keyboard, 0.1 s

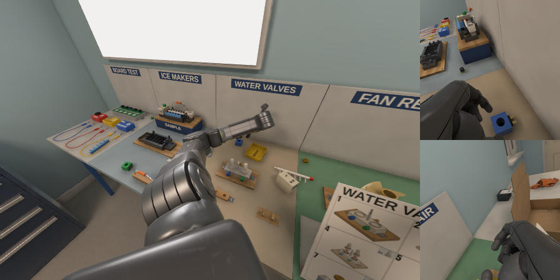R 551 246 146, 27 57 77, 94 0 -33, 19, tips 17 23 106, 17 71 108, 6 43 74, -10 40 66, -21 39 59. L 169 490 657, 19 91 38, 90 0 -45, 23, tips 15 -20 124, 15 -74 126, 7 -43 74, -10 -41 66, -22 -39 59. Base. Head 72 38. Camera 579, -2 62 78, 100 4 0

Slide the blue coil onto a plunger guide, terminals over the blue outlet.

L> f7 w1 x1
